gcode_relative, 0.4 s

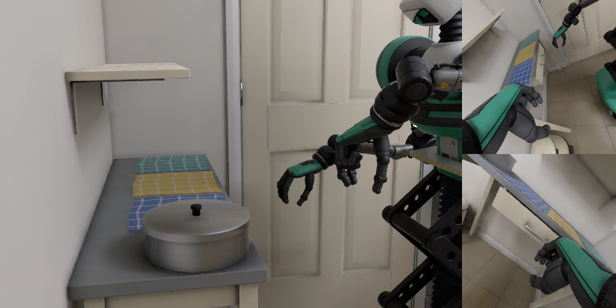R 404 -206 768, 27 0 -96, 96 5 27, 30, tips 15 24 124, 21 68 125, 4 69 125, -12 70 122, -27 72 109. L 432 328 970, 0 -1 -100, -41 91 -1, 47, tips 15 -16 125, 24 -78 125, 6 -78 125, -10 -40 66, -21 -39 60. Base. Camera 815 1139 1211, -16 -97 -21, -99 17 -2

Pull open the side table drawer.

T1 G91 G1 X56.4 Y20.3 Z29.6 A0.7 B-8.0 C-1.9 S29.6
